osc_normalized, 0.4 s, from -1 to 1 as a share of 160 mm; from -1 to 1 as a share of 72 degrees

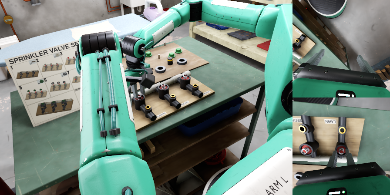R 596 -35 95, 1 0 -100, 42 91 1, 28. L 500 287 240, 0 0 -100, 0 100 0, 110. Base. Camera 255 620 629, 34 -72 -61, -93 -37 -8

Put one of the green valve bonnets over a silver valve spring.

[0.002, -0.339, 0.144, 0.000, 0.000, 0.000, 0.49, 0.000, 0.000, 0.000, 0.000, 0.000, 0.000, -1.00, 0.000, 0.000, 0.000]
